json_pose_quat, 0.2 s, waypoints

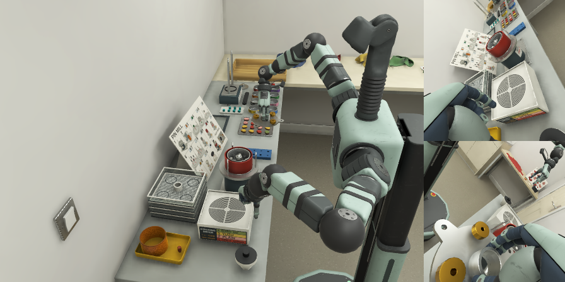R 390 -444 272, 0 0 -100, -1 100 0, 35, tips 13 15 104, 20 62 106, 5 63 105, -9 36 47. L 389 197 294, 0 0 -100, -49 87 0, 41, tips 13 -2 104, 12 -76 106, 5 -37 63, -8 -34 56. Base. Camera 304 1048 1118, 19 -81 -55, -98 -20 -5
{"right": {"position": [0.390, -0.444, 0.272], "rotation": [0.001, -0.006, 1.000, 0.002], "gripper": 0.035, "thumb": [0.013, 0.015, 0.104], "index": [0.020, 0.062, 0.106], "middle": [0.005, 0.063, 0.105], "ring": [-0.009, 0.036, 0.047]}, "left": {"position": [0.389, 0.197, 0.294], "rotation": [0.000, 0.253, -0.968, 0.000], "gripper": 0.041, "thumb": [0.013, -0.002, 0.104], "index": [0.012, -0.076, 0.106], "middle": [0.005, -0.037, 0.063], "ring": [-0.008, -0.034, 0.056]}, "base": [0.000, 0.000, 0.000]}

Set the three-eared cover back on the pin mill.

{"right": {"position": [0.395, -0.433, 0.273], "gripper": 0.020, "thumb": [0.015, 0.046, 0.094], "index": [0.018, 0.047, 0.102], "middle": [0.005, 0.047, 0.099]}, "left": {"position": [0.389, 0.196, 0.294], "index": [0.013, -0.075, 0.106], "ring": [-0.008, -0.034, 0.055]}}
